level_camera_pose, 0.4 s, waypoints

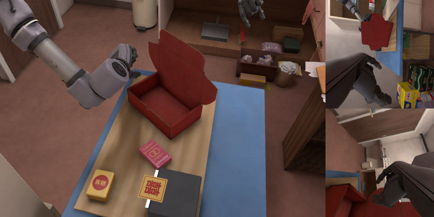R -92 546 650, 50 71 51, -50 -24 83, 17, tips 15 24 124, 22 69 126, 5 44 74, -11 40 66, -27 37 60. L 346 521 897, 47 67 -57, 70 11 71, 51, tips 15 -2 125, 25 -92 126, 5 -44 74, -11 -40 66, -27 -38 60. Base. Camera 1515, 0 75 66, 100 0 0
R477637413550571551450476583017t500500500i500500500m500500500r500500500l500500500 L586630474547567443570511571051t500500500i500500500m500500500r500500500l500500500 B500500500

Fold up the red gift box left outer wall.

R476646413550571551450476583017t500501500i500499500 Lt500500499i501500500m500500499r500500499
